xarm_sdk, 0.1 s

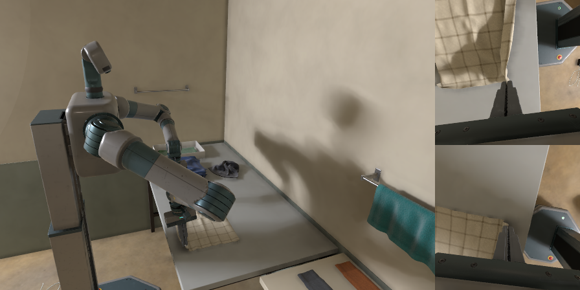R 346 -214 46, 10 0 -99, -99 -1 -10, 2. L 400 177 88, 0 0 -100, -100 -1 0, 2. Base. Camera 100 -1212 900, 34 87 -36, 93 -36 2
right.set_servo_cartesian([345.8, -213.9, 45.5, -174.1, 0.2, -89.6])
right.set_gripper_position(12)
left.set_servo_cartesian([399.9, 176.9, 87.8, -179.9, 0.1, -89.6])
left.set_gripper_position(16)
base.move(0.0, 0.0, 0.0)

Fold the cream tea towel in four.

right.set_servo_cartesian([361.5, -214.5, 67.9, -175.2, 0.0, -89.6])
right.set_gripper_position(9)
left.set_servo_cartesian([405.0, 176.7, 89.5, -180.0, 0.1, -89.6])
left.set_gripper_position(0)
